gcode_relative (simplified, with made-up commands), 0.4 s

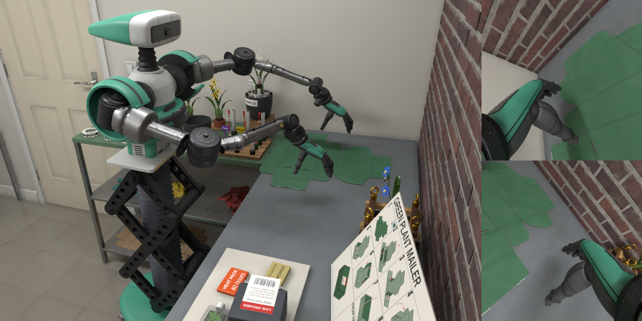R 572 111 957, -5 -2 -100, 94 34 -5, 96, tips 15 -12 123, 21 104 125, 4 107 125, -13 107 122, -28 101 104. L 602 523 961, -6 15 -99, -99 -10 5, 96, tips 15 12 123, 21 -106 124, 4 -106 125, -13 -107 122, -27 -101 104. Base. Camera 776 -1161 1650, -31 84 -45, 94 33 -4

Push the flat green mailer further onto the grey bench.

T1 G91 G1 X-28.7 Y51.1 Z-25.4 A-1.2 B2.4 C1.3 S96.0
T2 G91 G1 X-53.7 Y65.8 Z-30.9 A4.6 B4.2 C0.9 S95.9
